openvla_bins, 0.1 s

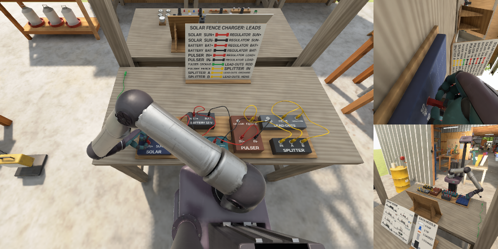R -191 93 790, 77 41 48, 16 -86 48, 4, tips 17 34 106, 18 62 107, 7 43 70, -10 40 61, -22 40 57. Base. Head 0 62. Camera 1642, 0 -47 -88

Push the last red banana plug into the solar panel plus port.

128 128 127 128 128 128 40 128 129 128 128 129 128 128 128 128 128 128 129 128 128 130 128 128 128 128 128
